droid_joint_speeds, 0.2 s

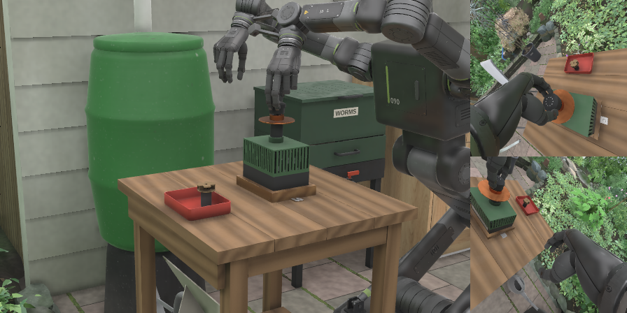R joints 134 65 -101 106 99 -70 18, 502 -273 253, 0 0 -100, 90 43 0, 45, tips 15 17 124, 24 77 125, 6 77 125, -10 40 66, -21 39 60. L joints 130 4 -103 82 88 -100 114, 533 -4 226, 0 0 -100, -74 -67 0, 36, tips 16 -21 124, 23 -72 125, 6 -72 125, -10 -40 61, -21 -40 55. Torso joints 184. Base. Camera 1424 1340 519, -48 -84 -26, -87 50 1

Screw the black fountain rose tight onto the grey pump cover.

[0.00, 0.00, 0.00, -0.01, 0.00, 0.00, -0.01, 0.53, 0.000, 0.000, 0.000, 0.000, 0.000, 0.000, 0.000, 0.000, 0.000, 0.000, 0.000, 0.000, 0.000, 0.000, 0.000, -0.14, 0.68, 0.28, 0.73, -0.48, 0.94, -1.58, 0.78, -0.001, -0.005, -0.002, 0.000, 0.000, 0.000, 0.000, 0.000, 0.000, 0.000, -0.002, -0.008, -0.001, -0.003, -0.006, -0.001, 0.000, 0.000, 0.00]
